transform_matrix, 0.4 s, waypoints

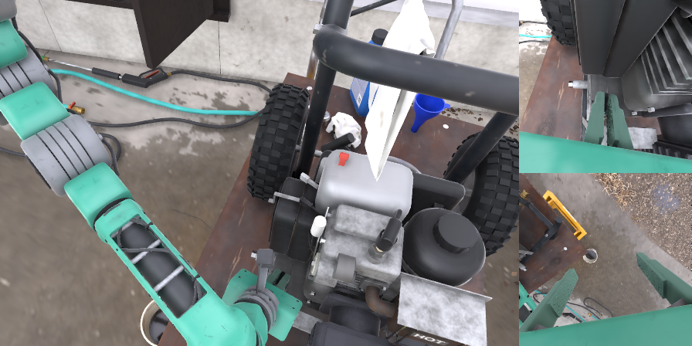R 474 -35 921, 0 0 -100, 0 -100 0, 104. L 518 354 754, -13 73 -67, 98 18 1, 7. Base. Camera 625 111 1447, -34 46 -82, 76 65 5
right matrix: 1.000 0.000 -0.002 0.474 0.000 -1.000 0.001 -0.035 -0.002 -0.001 -1.000 0.921; gripper: 0.104
left matrix: -0.128 0.983 -0.131 0.518 0.660 0.183 0.729 0.354 0.741 0.007 -0.672 0.754; gripper: 0.007
base: 0.000 0.000 0.000

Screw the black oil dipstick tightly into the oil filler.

right matrix: 1.000 0.000 0.000 0.475 0.000 -1.000 0.000 -0.035 0.000 0.000 -1.000 0.921
left matrix: 0.164 0.970 0.178 0.523 0.651 -0.242 0.719 0.354 0.741 -0.001 -0.672 0.754; gripper: 0.000
